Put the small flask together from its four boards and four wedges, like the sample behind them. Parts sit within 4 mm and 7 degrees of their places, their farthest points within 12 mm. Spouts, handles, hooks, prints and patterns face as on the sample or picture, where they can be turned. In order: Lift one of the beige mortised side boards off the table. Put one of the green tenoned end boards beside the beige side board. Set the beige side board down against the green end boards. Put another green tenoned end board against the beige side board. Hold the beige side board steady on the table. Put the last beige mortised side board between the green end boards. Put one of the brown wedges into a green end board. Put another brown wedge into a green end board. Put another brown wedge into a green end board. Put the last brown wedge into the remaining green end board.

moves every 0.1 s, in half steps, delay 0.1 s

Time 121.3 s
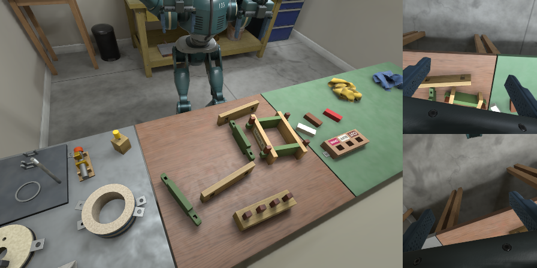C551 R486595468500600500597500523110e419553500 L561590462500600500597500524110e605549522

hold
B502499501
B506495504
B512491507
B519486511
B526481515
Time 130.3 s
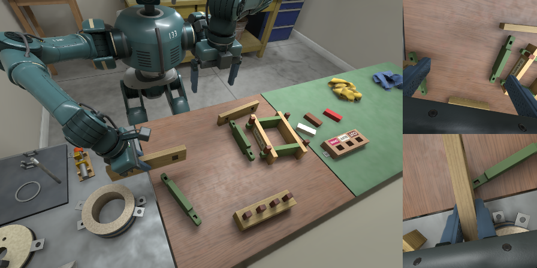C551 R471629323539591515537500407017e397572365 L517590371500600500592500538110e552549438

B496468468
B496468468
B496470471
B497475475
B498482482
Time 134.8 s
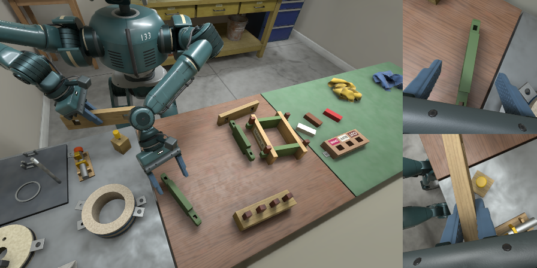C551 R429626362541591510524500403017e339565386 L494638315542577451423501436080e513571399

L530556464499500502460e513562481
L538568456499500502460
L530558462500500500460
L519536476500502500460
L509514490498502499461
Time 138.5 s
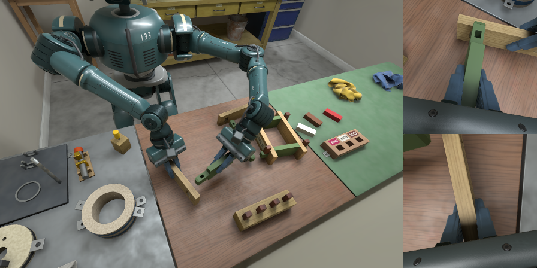C551 R494652328526591467423499437017e414575373 L526637328450576459437501578017e559596425

R500516500499500498500e496514493 L502560501
R500518500e492518490 L498562499502498499500
R498516499e494518490 L493550496
R498508499 L488528491
R500504500 L483514487
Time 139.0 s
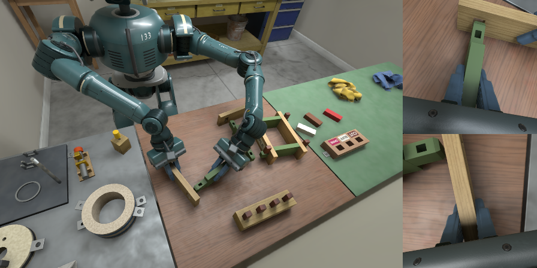C551 R494656328527590466423500437017e413578371 L525651327450577459436500577017e559601424

R503500503 L478502482
R505500505501498498500 L478500482500500500500
L477500484
R508500508501492498500 L480500489
L486500492
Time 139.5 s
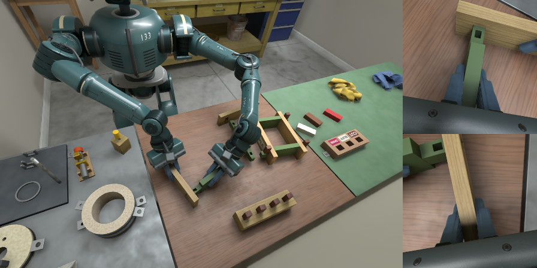C551 R493656327526590466422500438017e413579371 L521653324450577459436500577017e556603420

hold
hold
hold
L484498490499502502500
R509500506 L474498481
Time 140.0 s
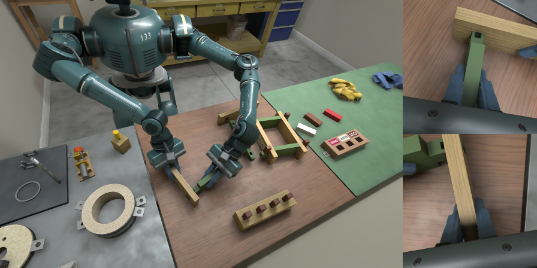C551 R494656328527590466422499437017e413579371 L519653323450577459436500577017e555603420

R508500508502494499500 L467498477498502501500
L466496479498502501500
R510500511502492499500 L473496485
R512500511 L482496491
R513500512502490499500 L487496495499502504500
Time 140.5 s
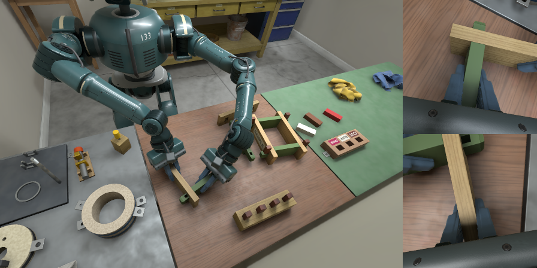C551 R494656328527590466422500437017e413579371 L515653319450577459437500578017e551603415

R512500511 L488496497
R504500507502494499500 L492498498
R499502502502498501500 L498498501500500500500
hold
R500502500
R500500500502500501500
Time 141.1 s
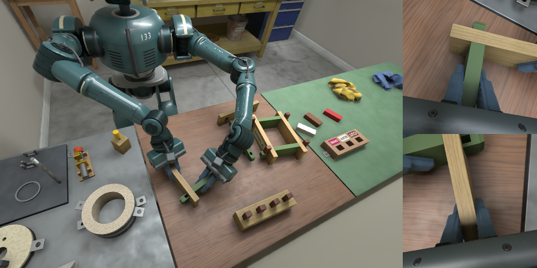C551 R494656328527590467422500437017e413579371 L515653319450577459437500577017e551603415

hold
L499498502499502502516
hold
hold
L502500501
L502498501
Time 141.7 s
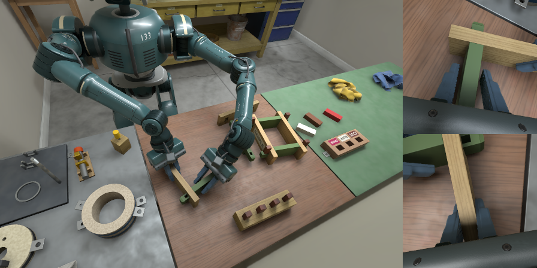C551 R494656327527591467422500437017e413579371 L514653319449576460437499578033e551603415

L504488501e502486501
L505474503
L513456512500496500500
L521446524500490500500
L536446545500476500500
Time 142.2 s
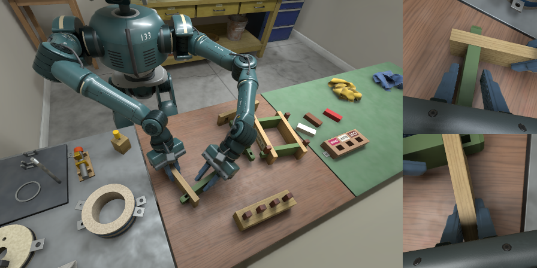C551 R494656327527590467422500437017e413579371 L516647320450576459437499577033e553600417

L549456567500462500500
L564472589500446500500
L572484606502434501500
L575492617501428502500
L574494621501426502500
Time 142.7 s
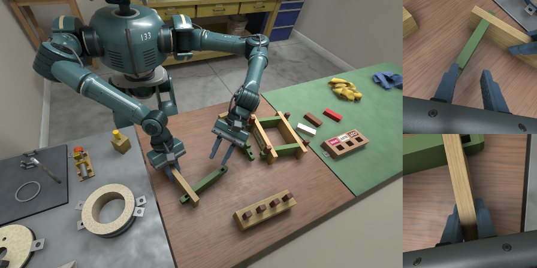C551 R494656327527590467422500437017e413579371 L530638339470576443412500547033e567590443

L578496622502426501500
L577496617502428501500
L570502605502436501500
L558506587502446501500
L539512558502464499500
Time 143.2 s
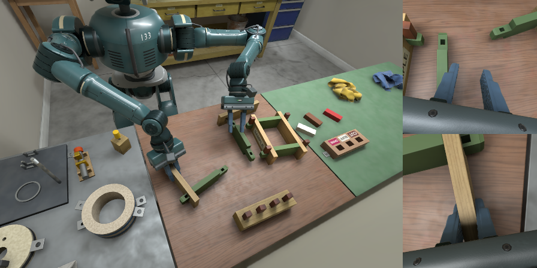C551 R494656327527590467422500437017e413579371 L549636370509576435401499485033e571597475

L522512533502480499500
hold
L503504503
L500502500
hold
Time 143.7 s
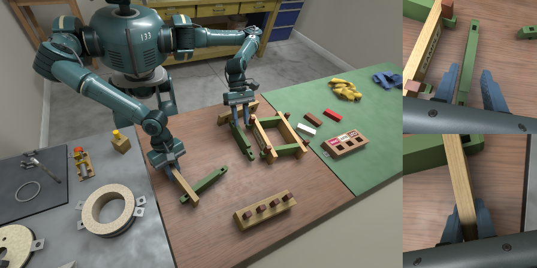C551 R494656327527590467422500437017e413579371 L554638378520576438405499468033e570601482

hold
hold
L505516487500498500500
L511532472
L516554455
L518564447502498499500
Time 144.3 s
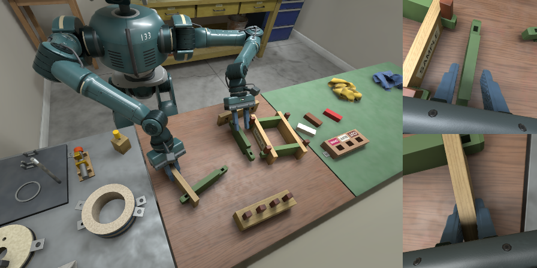C551 R494656327527590467422500437017e413579371 L556643374521576438406499467033e571600480

L516556457
L510536471500500500500e499490465
L505516489
hold
L500500500
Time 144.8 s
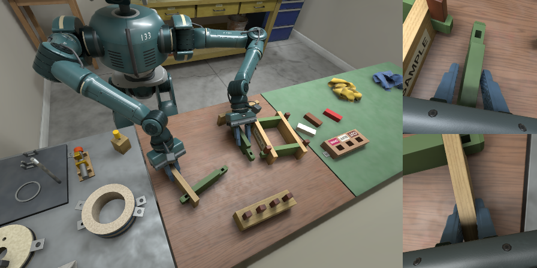C551 R494656327527590467422500437017e413579371 L559653366521576439406500466033e572597469

L500500500
L500500500500500500467
hold
L501502498
hold
hold
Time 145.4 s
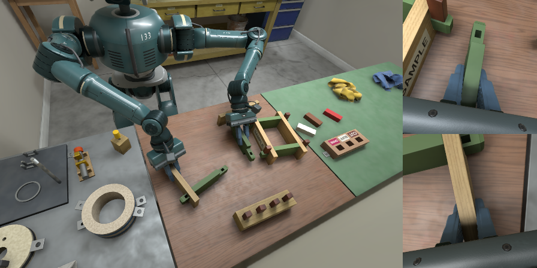C551 R494656327527590467422500437017e413579371 L559653366521576439406500466018e572597469

hold
L500500500
L498490499500502500500
L494476500500506500500
L482452499500516500500
L463434499500532500500
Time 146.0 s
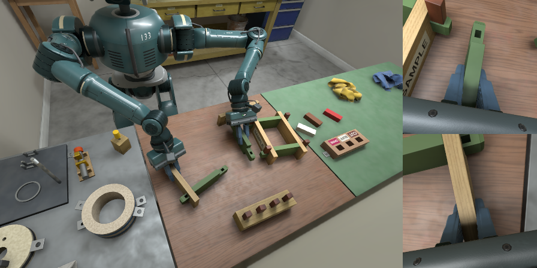C551 R494656327527590467422500437017e413579371 L559652366521576439405500467017e572597470

L436426498500550500500
L413430500500566500500
L392446501498576499500
L379468504498580499500
L373490504500580500500e497476456
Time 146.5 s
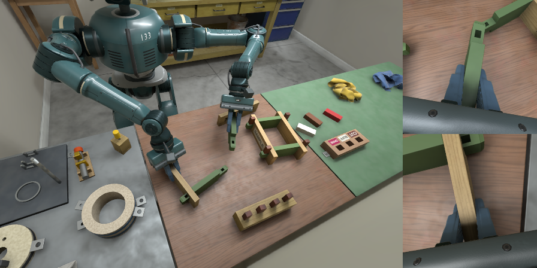C551 R494656327527590467422500437017e413579371 L540634366490577436401500515017e571595471

L373506504500578500500e496470445
L385516490500568500500e493478426
L401524476500556500500e487482414
L427528462500538500500
L451528456500520500500
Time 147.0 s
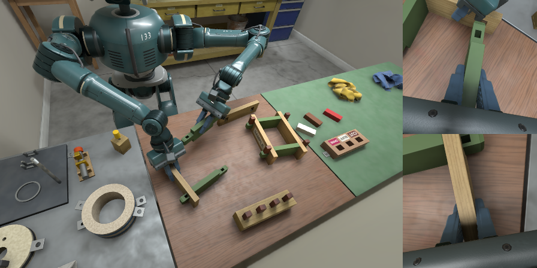C551 R494656327527591467422500437017e413579371 L512635365457577453427501568017e570590455

R508500510 L468526465
L474530473
L482526481505500495500
L485522486
hold
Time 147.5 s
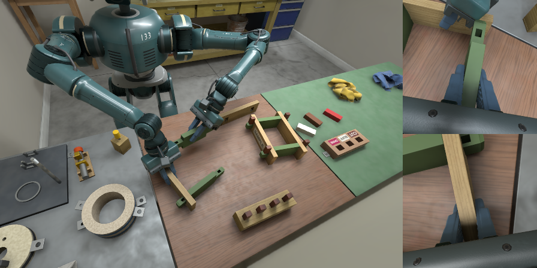C551 R491656324529590468424501435017e410580369 L504638358448574457437501578017e568590447

hold
L491522481504496493500
L492530490503496495500
L485546486505494495500
R501500502501500502500 L479558484508494494500
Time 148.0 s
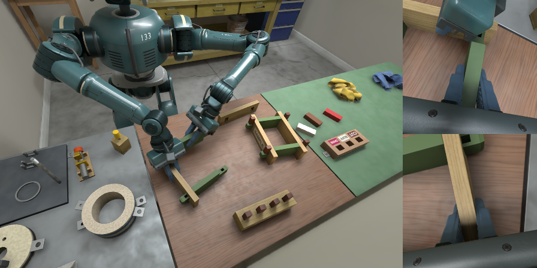C551 R493656327527590466423499437017e413579371 L501643356451578460437501578017e566589441

L478554482506496493500
R505502505 L474548481505498495500
L473528478e478494459
R511502513 L480522482503498497500e480494466
R506502508 L480522480e480498466
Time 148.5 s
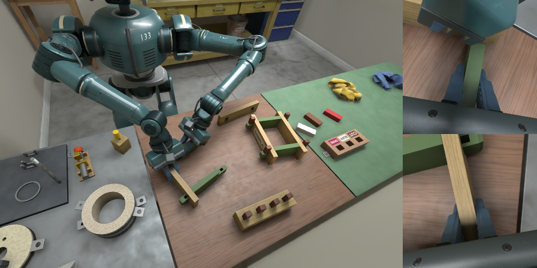C551 R493656327526590466423498436018e413579371 L495653351455580461435500576017e562590432

R506502508502504499500 L478522480e481500468
R508502508 L482522483e479498468
L487524486
hold
L496524493
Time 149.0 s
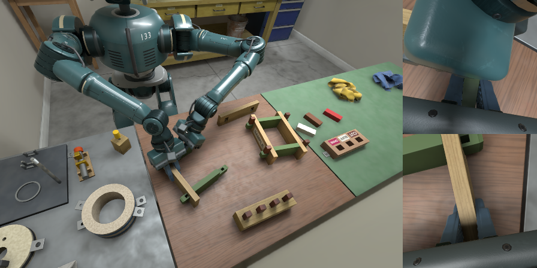C551 R493656327526590466423498437017e414579371 L491653348455580461435500576017e559589427

hold
hold
R512502509505504497500 L492508492500500500500
R514502510 L489496493497502503500
R507502504505502497500 L495496497
R499502498502502501500 L500496500498502501500
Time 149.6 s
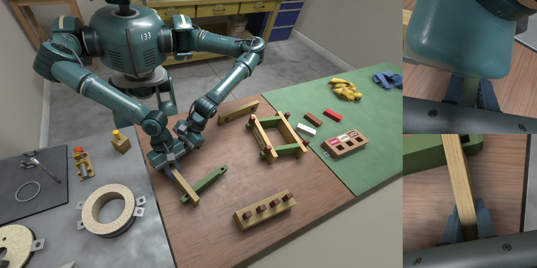C551 R494656327527590467423499436017e413579371 L491653347454580461435500576017e559589427

R497502495502502501500
L501498502
L501498502
hold
L499498502500500500540
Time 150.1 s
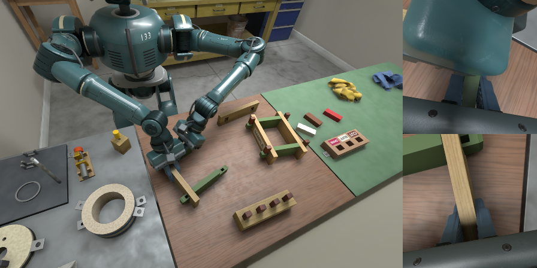C551 R494656327526591467422500437017e413579371 L491653347454580461435500576017e559589427

L501498502500500500540
L501498502500500500540
L502498501499500502540
L500496500500500500540
L502490501500500500500
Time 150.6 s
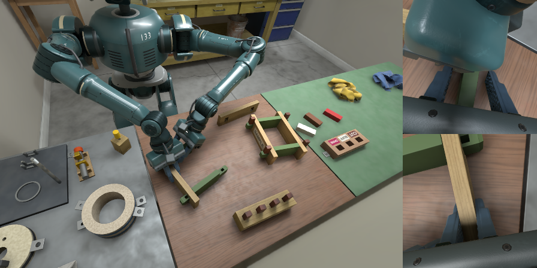C551 R493656327527590467423500437017e413580370 L491652348454579460435500576053e560589428

L505476503
L514458510
L522446518
L540446535502502499500
L559456553503504497500
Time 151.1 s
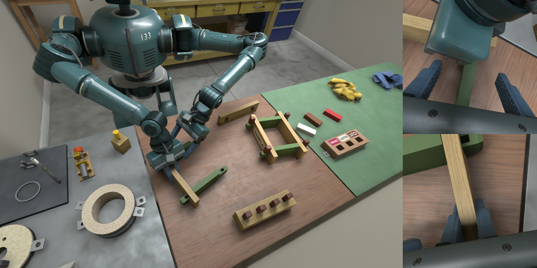C551 R493656327527590467423500437017e413580370 L495643351454579460435500576080e562587432

L579472570503506497500e536504592
L592486582503508497500
L601494588503508497500
L604496591505508497500
L604496593505508495500
